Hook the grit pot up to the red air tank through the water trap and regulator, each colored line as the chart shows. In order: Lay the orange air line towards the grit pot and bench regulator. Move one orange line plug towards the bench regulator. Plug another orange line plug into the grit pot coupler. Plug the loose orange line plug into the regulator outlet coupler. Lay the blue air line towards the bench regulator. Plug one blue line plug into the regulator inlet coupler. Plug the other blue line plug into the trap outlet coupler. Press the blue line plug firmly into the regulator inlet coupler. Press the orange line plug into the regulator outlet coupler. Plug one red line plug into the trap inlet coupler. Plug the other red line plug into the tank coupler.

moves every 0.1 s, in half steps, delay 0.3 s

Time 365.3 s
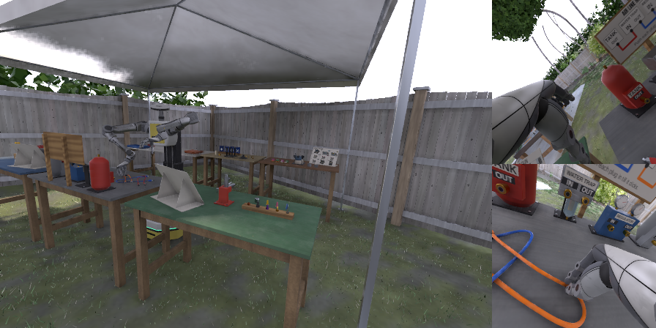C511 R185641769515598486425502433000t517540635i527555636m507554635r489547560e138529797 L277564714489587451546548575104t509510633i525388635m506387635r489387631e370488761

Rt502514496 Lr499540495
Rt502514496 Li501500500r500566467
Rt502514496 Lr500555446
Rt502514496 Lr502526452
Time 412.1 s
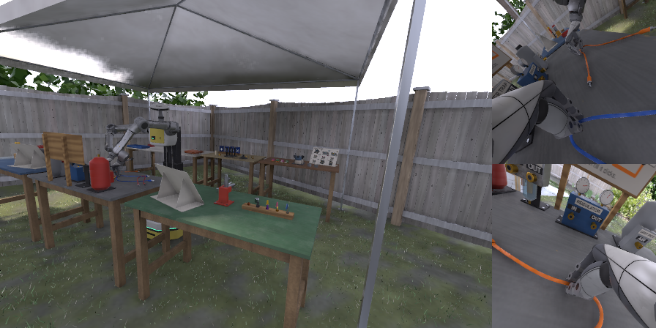C511 R128639795517598490444502417000t517541636i526554636m507557636r489547560e101527874 L198630731498600501593502464001t516462636i527445636m506445636r489453560e257505741

Rt502515495 Lt503473490
Rt502515495 Lt503473490
Rt502515495 Lt503473490
Rt502515496 Lt503473490
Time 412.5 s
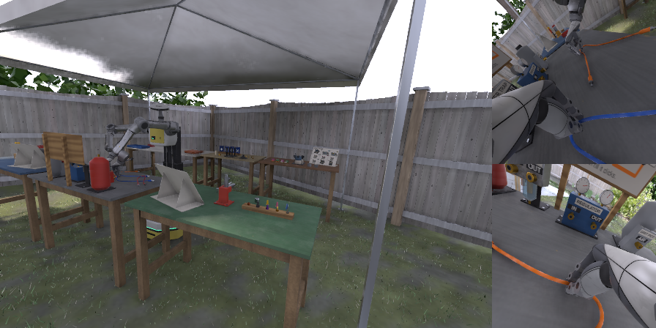C511 R128639795517598490444502417000t517541636i526554636m507557636r489547560e101527874 L198630731498600501593502464001t516462636i527445636m506445636r489453560e257505741

Rt502515496 Lt503473490
Rt502516496 Lt503473490
Rt502515495 Lt503473490
Rt502515495 Lt503473490
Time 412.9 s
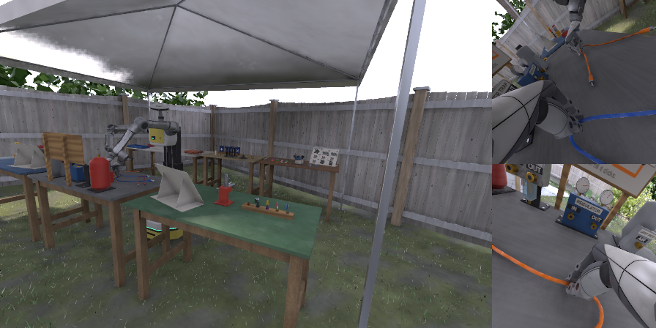C511 R128639795517598490444502417000t517541636i526554636m507557636r489547560e101527874 L198630731498600501593502464001t516462636i527445636m506445636r489453560e257505741

Rt502515495 Lt503473490
Rt502515496 Lt503473490
Rt502515496 Lt503473490
R502504501t502515495 L504508502499498502500t503473490
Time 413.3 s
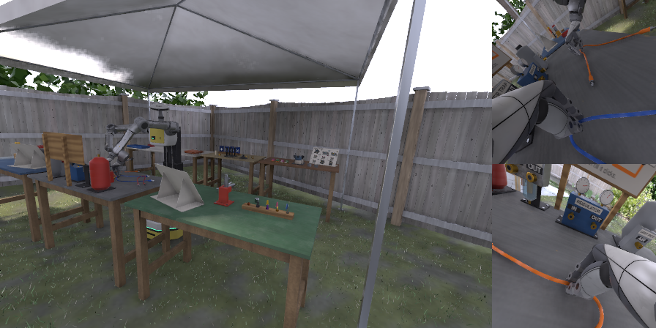C511 R128639795517598490444502417000t517541636i526554636m507557636r489547560e101527874 L198630731498600501593502464001t516462636i527445636m506445636r489453560e257505741

R502512501t502515495 L504522502495498502500t503473490
R504512502t502515495 L504534502492500503500t503473490
Rt502515496e502512501 L503540504491500505500t503473490
Rt502516496 L505536504491500505500t503473490
